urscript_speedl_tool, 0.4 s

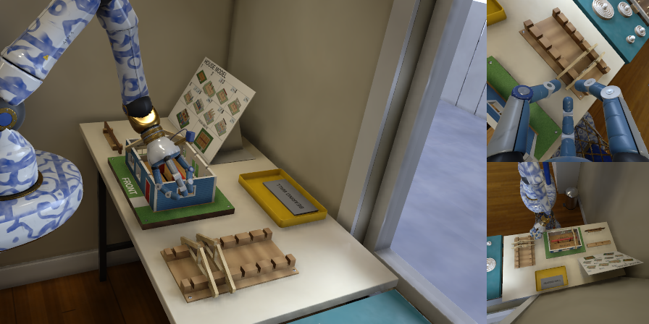R -76 643 1050, 56 72 -40, -63 6 -77, 26, tips 0 -21 146, 18 11 146, -18 11 146. Base. Camera 764, 6 46 89, 99 -13 0

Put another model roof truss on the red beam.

speedl(in_tool([0.103, 0.082, 0.124, -0.48, -0.23, 0.47]), a=5)
rq_move(208)
set_thumb([0.000, 0.000, 0.000])
set_index([0.000, 0.000, 0.000])
set_middle([0.000, 0.000, 0.000])
set_base([0.000, 0.000, 0.000])
